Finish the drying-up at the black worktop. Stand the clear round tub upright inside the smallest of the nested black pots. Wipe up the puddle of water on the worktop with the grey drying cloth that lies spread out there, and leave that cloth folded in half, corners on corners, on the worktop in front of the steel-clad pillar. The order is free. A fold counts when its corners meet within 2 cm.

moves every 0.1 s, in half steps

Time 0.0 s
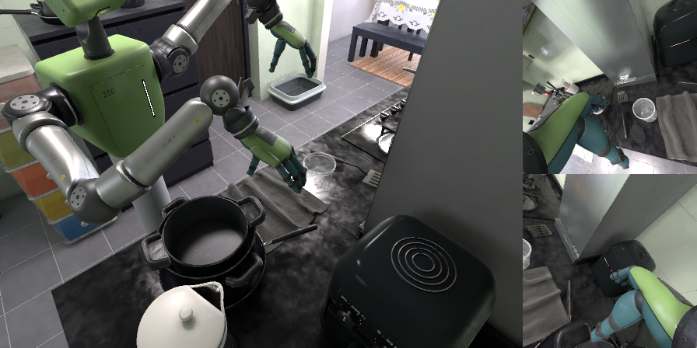C544 R506624371500600500595500468096t515488623i521606624m504606625r487607622l472604602e414619351 L521606465500600501405499532096t515512623i521394624m504394625r487393622l472396602e475563556

hold
Lt500501499i500498499
Lt500508497i500491496m500495498r500498499
Lt499515492i500484491m500490494r500492495l499495497
Lt501520487i500478485m500481487r500485490l499489492
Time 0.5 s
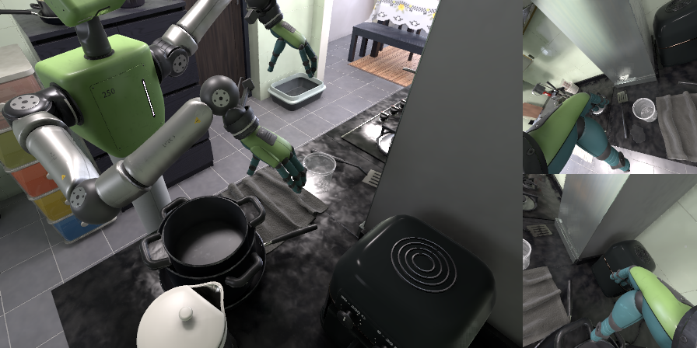C544 R506624371500600500595500468096t515488623i521606624m504606625r487607622l472604602e414619351 L521606465499600501405499532096t515519620i521389622m504389623r487391620l472395602e475563556

Lt502517486m500481486r500483488l498482484
Lt500510490i500489489l499486487
Li500495494m500493494r500492494
Lt499501498r500494495l499496495
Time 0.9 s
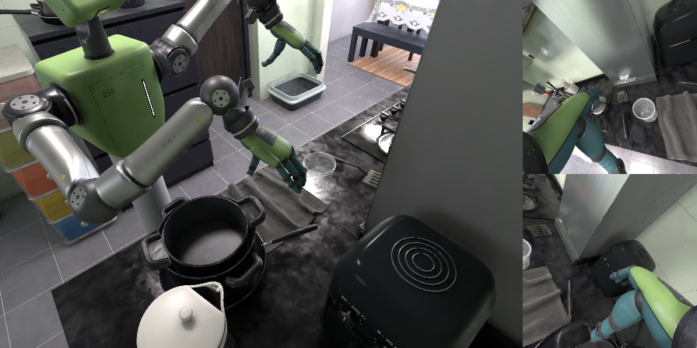C544 R506624371500600500595500468096t515488623i521606624m504606625r487607622l472604602e414619351 L521606465499600501405499532096t515536607i521371608m504371609r487374608l470378587e475563556

Ll499497496
L502500501
L508500510498498499500
L517500521498496499500
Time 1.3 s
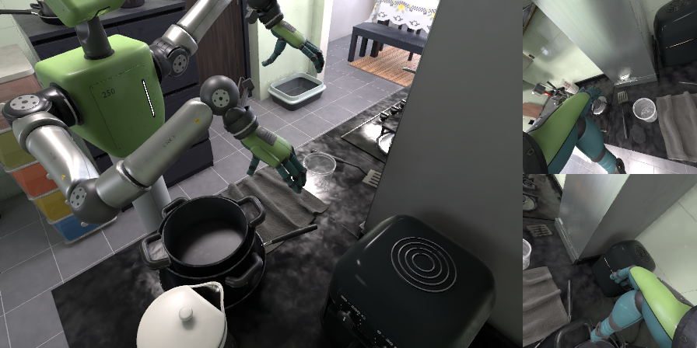C544 R506624371500600500595500468096t515488623i521606624m504606625r487607622l472604602e414619351 L522606466500600500405500531096t515536606i521370607m504369608r487369605l470376585e475564557

L528502534497494498500
L539506546494492498500e494536533
L547514559494490498500e493546539
L550522569494488498500e494560540
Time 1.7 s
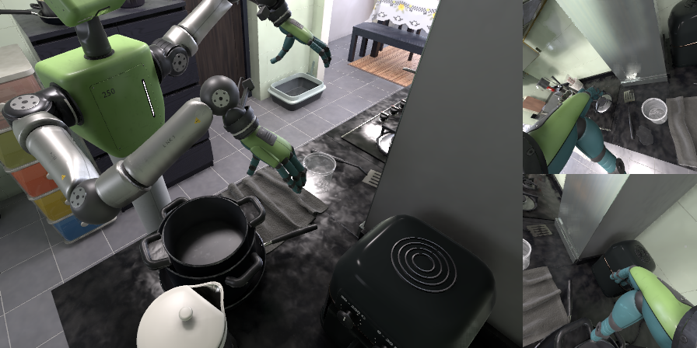C544 R506624371500600500595500468096t515488623i521606624m504606625r487607622l472604602e414619351 L529608476501600496403502526096t515536606i521370607m504369608r487369605l470376585e474572563

L552534570494488498500e496572541
L553546571493490500500e499584536
L551558564493492503500e504594529
L548572550495494504500e509602518
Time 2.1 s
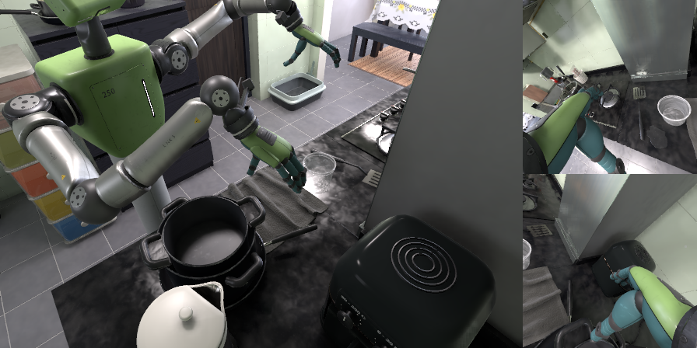C544 R506624371500600500595500468096t515488623i521606624m504606625r487607622l472604602e414619351 L541618490501600491402502518096t515536606i521370607m504369608r487369605l470376585e474591572

L543586532497496505500e515608506
L537596513497500505500e520610492
L530600489498506506500e523610477
L523596463501512506500e529604462
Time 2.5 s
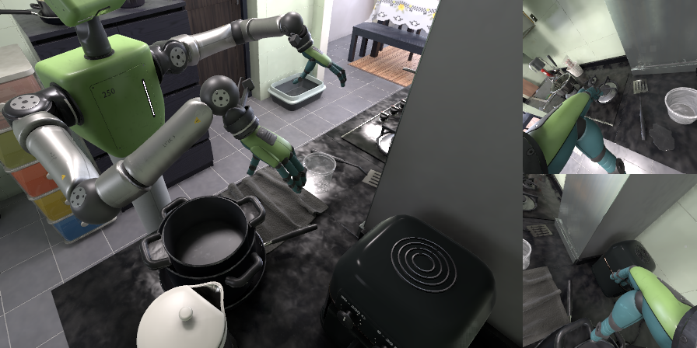C544 R506624371500600500595500468096t515488623i521606624m504606625r487607622l472604602e414619351 L549638493496599488402498519096t515536606i521370607m504369608r487369605l470376585e478615570

L516592438502514504500
L510584419503518502500
L503572405506522499500
L497558396505522496500
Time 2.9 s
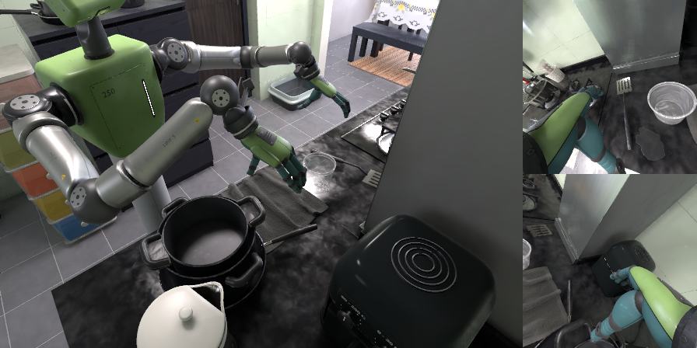C544 R506624371500600500595500468096t515488623i521606624m504606625r487607622l472604602e414619351 L551656476493599491406496533096t515536606i521370607m504369608r487369605l470376585e486635556

L491544394505522496500e532546425
L487532399506524495500e530532428
L486522405506522492500e526526431
L483512415505518493500e520520439
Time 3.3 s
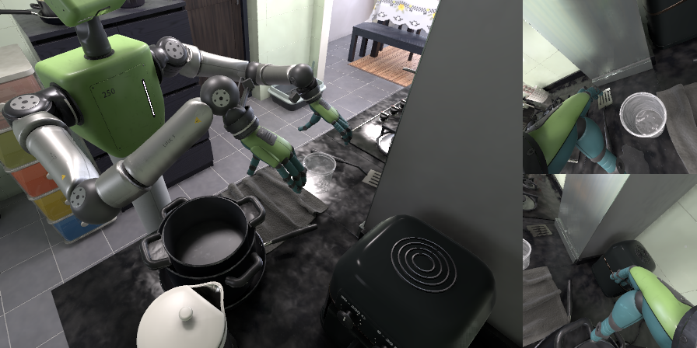C544 R506624371500600500595500468096t515488623i521606624m504606625r487607622l472604602e414619351 L549664454496600497413498549096t515536606i521370607m504369608r487369605l470376585e493644539

L486506429505516493500e516512448
L489504446503512495500e512508462
L491502464501508496500
L496500485
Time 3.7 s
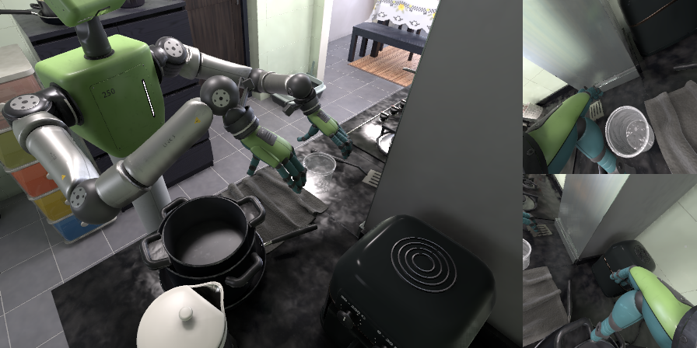C544 R506624371500600500595500468096t515488623i521606624m504606625r487607622l472604602e414619351 L546665441499600500418500557096t515536606i521370607m504369608r487369605l470376585e496646530

L498498496501502498500
L500500500
hold
hold
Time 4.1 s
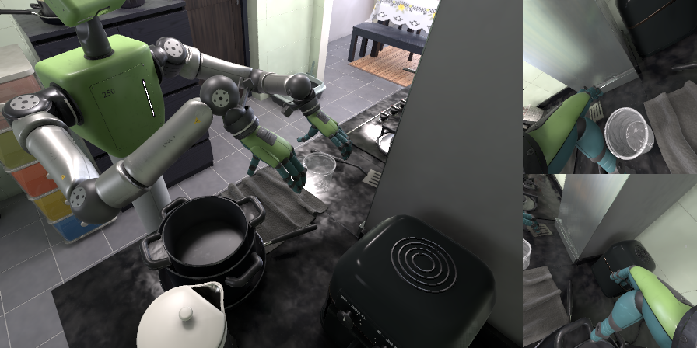C544 R506624371500600500595500468096t515488623i521606624m504606625r487607622l472604602e414619351 L546665441500600500418500558096t515536606i521370607m504369608r487369605l470376585e496646530

R486502495500502500500t500505501i500495501m500495500r500495500l500497502 L498508499t500496505i500505505m500505505r500505504l502505506
R469502488500506500500t500510501i500490501m500489500r500490500l500492504 L494516498t500490509i500511509m500511509r500511509l502507508
R442504479500510500500t500511501i500488501m500488500r500488500l500491504 L491532496t500489509i500512510m500512510r500512510l502511510
R420504471500512500500t500513500i500488500m500488500r500488500l501492504 L492546494t500490507i500509507m500511508r500511508l501505505
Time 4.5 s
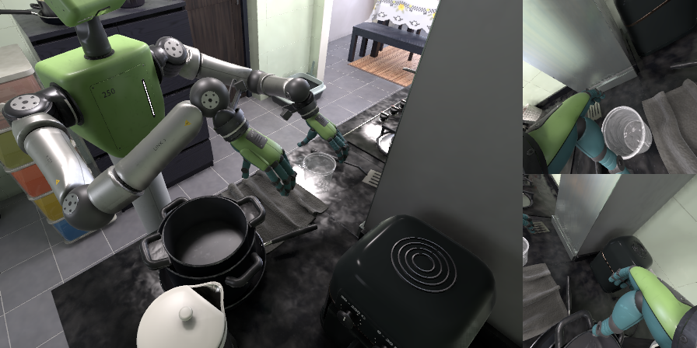C544 R499625369500600500593499464084t515497624i521596626m504597625r488597622l472597606e409621347 L545669440500600500418500557096t515528614i521379615m504379616r487378612l471383593e495647530

R406506467500514500500t500512500i500489500m500488500r500488500l501494503 L495552497t500493504i500506504m500506504r500505504l500504504
R400506465502514501500t500508500i500495500m500493500r500494500l500492503 L498550499t500497502i500502501m500501500r500503502
R400506465501514503500t500506500i500497500m500498500r500493500l500491502e420502454 L500538500t500504498i500504502m500501500
R399506464501516503500t500502500i500499500m500498500r500498500l500499500e406484450 L500526500t500506496m500503502r500503502l500502501
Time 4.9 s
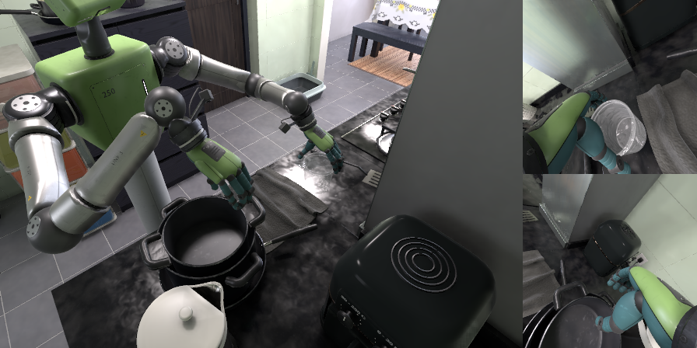C544 R478626361501600500589499454063t515508624i521587626m504587625r488587622l473586610e393625337 L544679440500600500418500557096t515522618i521385619m504384619r487384617l471387596e492651531

R400508465502516501500i500499500m500499500r500496500l500499499e398474454 L500512500t500501500i500508505m500509506r500508504l500507505
R400508465500516500500t500505500i500497500m500497500l499501498e399482464 Lt500491505i500511506m500512506r500512505l500510507
R400506465499516502500t500502500i500496500m500497500l499502499e402490473 Lt500488507i500512505m500512504r500512503l501510507
R400506465501516503500t500504500i500498500m500499500l499501498e394480478 Lt500488506i500512503m500512501r500510501l501509505
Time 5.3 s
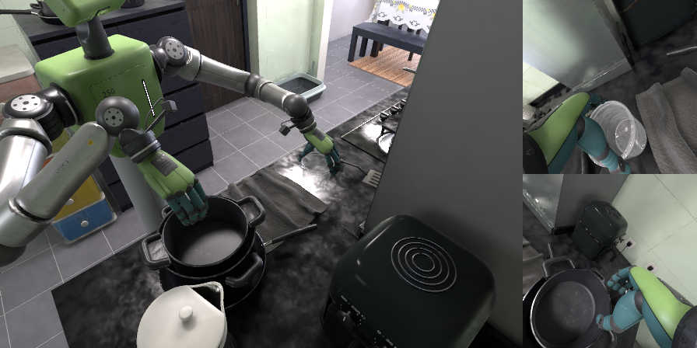C544 R455627353501600499582499443057t515512624i521584626m504584625r488583622l473584610e370621329 L544680440500600500418500557096t515520619i521394624m504395625r487396621l472397603e492651531

R401506463502514501500t500499500i500499500m500498500l500502499e388480486 Lt500499500i500501500m500498500r500503500l500502501
R401506463502514501500l500500499e388488493 Lt501495500m500496500
R402508466502516501500 Lt501494501i500500501m500496500l500498499
R403506467502516501500 Lt500492503i500508503m500506500r500501500l500501501
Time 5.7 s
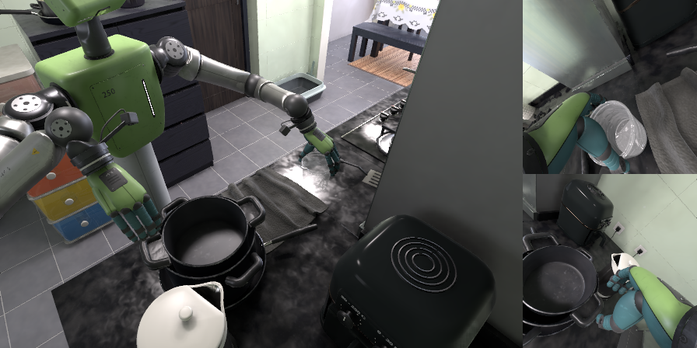C544 R433629346501600500575500434056t515512624i521583626m504583625r488583622l473585609e345618327 L544681440500600500418500557096t515517620i521394624m504395626r487399621l472399604e492651531

R406506467499514502500 Lt500492503i500510503r500505500l500504502
R414506470499514502500l500500501 Lt500491503i499511503
R435504477502510501500 Lt500489503m500502500
R461502485502506501500 Lt500492502m500503500
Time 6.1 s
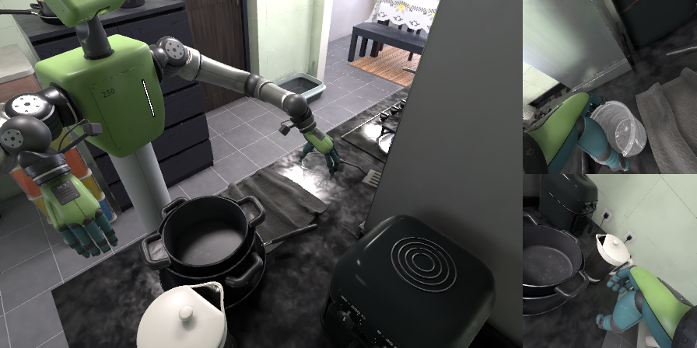C544 R416630340500600500569500427056t515511624i521583626m504582625r488583622l472585609e322614332 L544680440500600500418500557096t516514622i521396625m504400626r488403621l472405607e492651531

R481500492
R494500498
hold
L500498500t498495501l500498499
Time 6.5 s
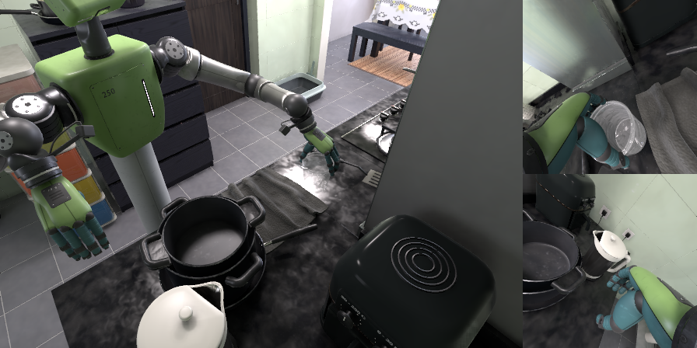C544 R412630338500600500568500426056t515511624i521583626m504582625r488583622l472585610e319612334 L544680440500600500418500557096t516512622i521396625m504401625r488404621l472405607e492651531

L498486499500502500500
L497468498498506499500
L495438494498510499500
L491414489500514500500
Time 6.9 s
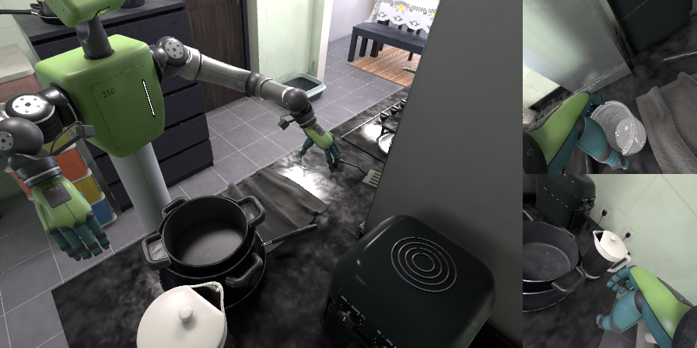C544 R413630338500600500568500426056t515511624i521583626m504582625r488583622l472585610e319613334 L543673439500600500421500561096t515513622i521396625m504401625r488404621l473406607e494649531

L480406479500518500500
L469406471500520500500
L462410464500520500500
L455412457500518500500
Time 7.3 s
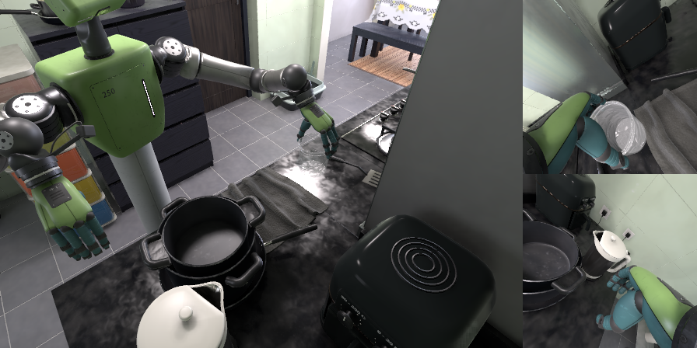C544 R413630338500600500568500426056t515511624i521583626m504582625r488583622l472585610e319613334 L537653433500600500430500572096t515513622i521396625m504400625r488404621l473406607e499643524

L453416453500518500500
L449420450499520502500
L445430445499520502500
L439438441500518500500
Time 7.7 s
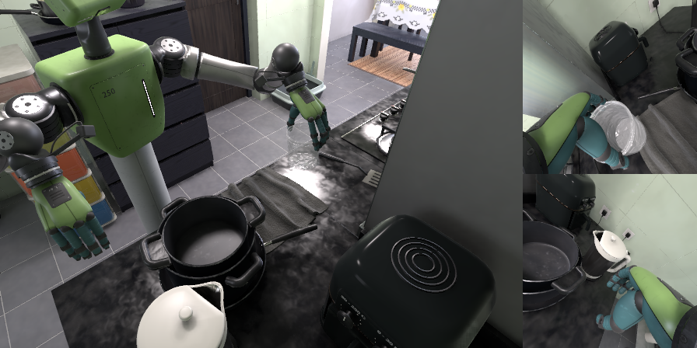C544 R413630338500600500568500426056t515511624i521583626m504582625r488583622l472585610e319613334 L526635422500600500441500581096t515513622i521396625m504400625r488404621l473405607e503637511

L435448436502518501500t499496501m500504501
L432452433500520500500
L430456432499520502500e503470429
L430460432499518502500
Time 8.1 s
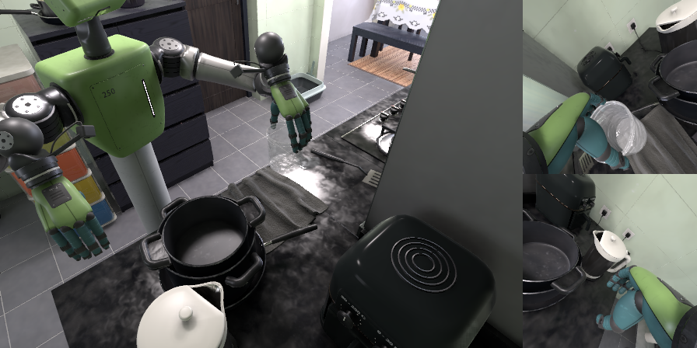C544 R413630338500600500568500426056t515511624i521583626m504582625r488583622l472585610e319613334 L511624408500600500454500589096t515514622i521396625m504401626r488404621l473405607e505630495

L430470429500518500500
L426480427500520500500
L423488425499520502500
L425496426499518502500
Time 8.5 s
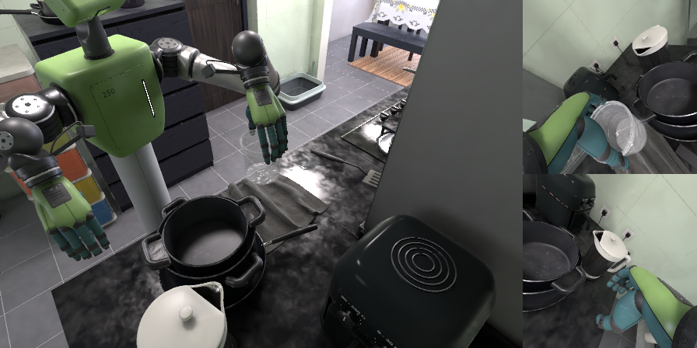C544 R413630338500600500568500426056t515511624i521583626m504582625r488583622l472585610e319613334 L495619392500600500467500594096t515514622i521396625m504401626r488404621l473405607e502626478

L425496426498518499500
L423498425498518499500e479474439
L423502425500516500500e486454454
L425510429500514500500e484454457
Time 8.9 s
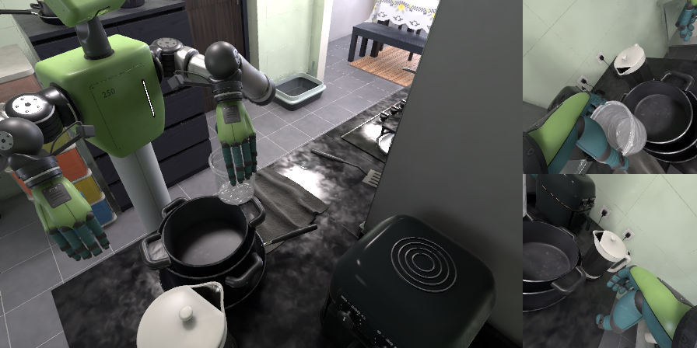C544 R413630338500600500568500426056t515511624i521583626m504582625r488583622l472585610e319613334 L478619376500600501480500598096t515514622i521396625m504401626r488404621l473405607e498620465

L428518431499510502500e475478451
L437524437499506502500i500510503
L453520453
L471512472
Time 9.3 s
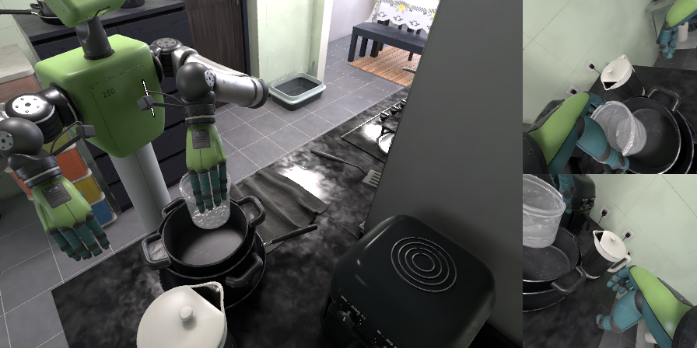C544 R413630338500600500568500426056t515511624i521583626m504582625r488583622l472585610e319613334 L464624362500600501485499599096t515514622i521395625m504401626r488404621l473405607e492617454

L486506488
hold
hold
hold
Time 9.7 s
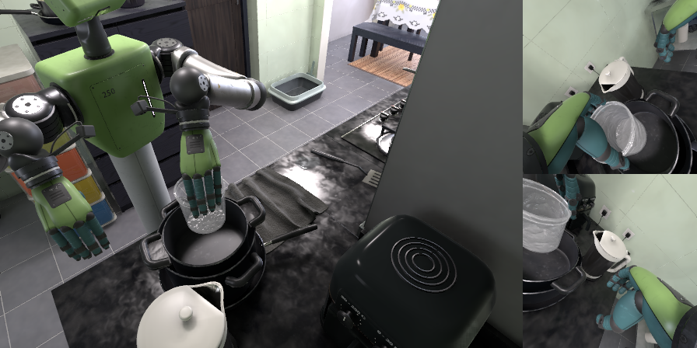C544 R413630338500600500568500426056t515511624i521583626m504582625r488583622l472585610e319613334 L463624361500600500485500599096t515514622i521396625m504401626r488404621l473405607e491617453

hold
L499510497
L498524496
L498546496
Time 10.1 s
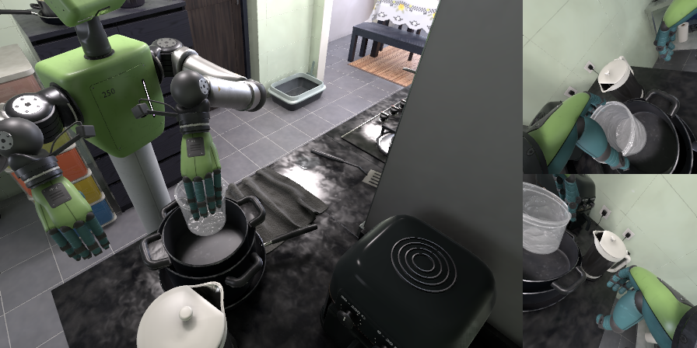C544 R413630338500600500568500426056t515511624i521583626m504582625r488583622l472585610e319613334 L462627360500600500485500599096t515514622i521396625m504401626r488404621l473405607e491619453

L499564494
L499576494
L499584497
L500582500
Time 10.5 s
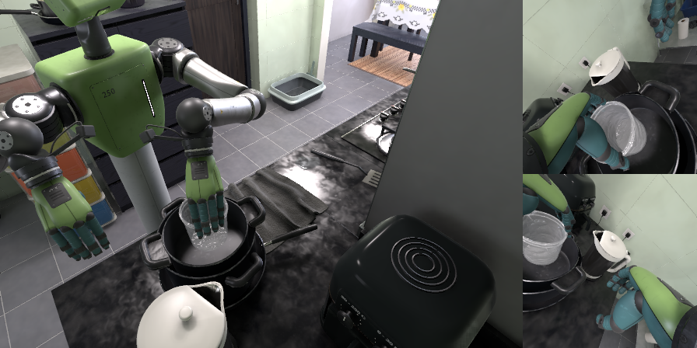C544 R413630338500600500568500426056t515511624i521583626m504582625r488583622l472585610e319613334 L462643359500600500485500599096t515514622i521396625m504401626r488404621l473405607e490629456

L500576500
L500560500
L500544500
L500526500
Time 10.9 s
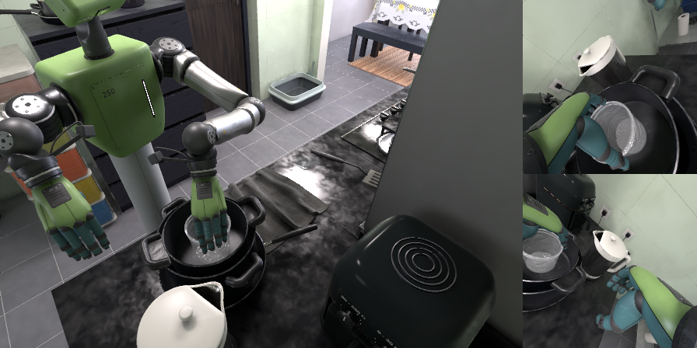C544 R413630338500600500568500426056t515511624i521583626m504582625r488583622l472585610e319613334 L462656359500600500485500599096t515514622i521396625m504401626r488404621l473405607e490637458

L500514500t500496501i500509502m500502500
Lt500499500i500503501m500501500l500499500
Lt500501500i499500500m500499500r500499500
Li500499500m500498500r500498500
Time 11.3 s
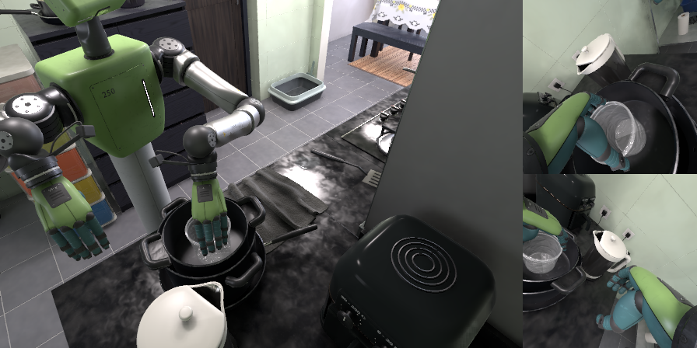C544 R413630338500600500568500426056t515511624i521583626m504582625r488583622l472585610e319613334 L462658359500600500485500599096t515516621i521395624m504401626r488404621l473404607e489637459

Lt500501500i500498499m500497500r500497500l500498499
Li500498499m500497500r500497500l500497499
L500504500t500501499i500492496m500494499r500493500l500494497
Lt500504497i500489493m500488496r500484496l500490494
